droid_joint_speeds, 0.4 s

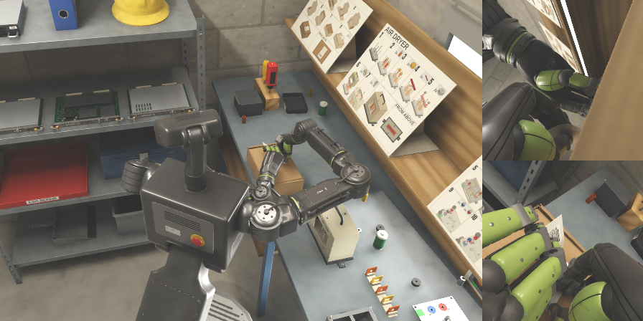R joints 100 43 -98 95 96 -56 2, 526 -129 940, -5 -6 -100, 64 76 -8, 16, tips 15 31 124, 20 61 125, 4 63 125, -13 63 122, -27 65 109. L joints 54 -7 -87 94 -52 -106 38, 486 -81 971, 79 55 -28, -54 40 -73, 0, tips 15 -45 122, 21 -56 124, 3 -55 125, -12 -47 119, -27 -55 109. Torso joints 352. Base. Camera -787 -448 2121, 69 26 -67, 39 -92 4

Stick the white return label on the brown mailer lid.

[0.00, 0.00, 0.00, 0.00, 0.00, 0.00, 0.00, 0.83, 0.000, 0.000, 0.000, 0.000, 0.000, 0.000, 0.000, 0.000, 0.000, 0.000, 0.000, 0.000, 0.000, 0.000, 0.000, 0.00, 0.00, 0.00, 0.00, 0.00, 0.00, 0.00, 0.79, 0.000, 0.042, 0.007, 0.001, -0.019, 0.002, 0.000, -0.021, 0.001, -0.003, -0.036, 0.005, -0.002, -0.024, 0.000, 0.000, 0.000, 0.000, 0.000]
